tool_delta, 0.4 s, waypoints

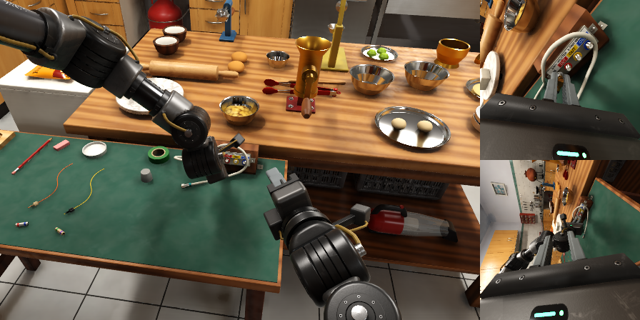R 73 426 434, -20 25 95, 38 91 -16, 30. L -49 630 732, 11 64 76, 36 68 -63, 11. Camera 683, 1 65 76, 100 -2 0

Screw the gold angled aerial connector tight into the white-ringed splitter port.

R500500500 L499499501500500559495
